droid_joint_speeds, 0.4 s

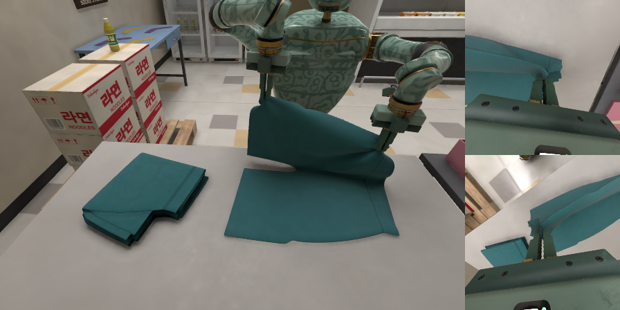R joints 140 36 -114 77 -101 118 -164, 570 -254 1087, 1 0 -100, 32 95 1, 6. L joints 113 10 -94 51 136 -115 66, 648 97 965, 0 0 -100, 24 97 0, 4. Torso joints 222. Base. Camera 1211 -300 1387, -76 -7 -65, -8 100 -2

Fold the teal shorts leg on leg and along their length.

[-0.05, -0.10, -0.04, -0.25, 0.01, 0.04, -0.18, 0.96, -0.02, -0.10, 0.02, -0.20, -0.01, -0.03, -0.09, 0.99, 0.000, 0.000, 0.000, 0.000]
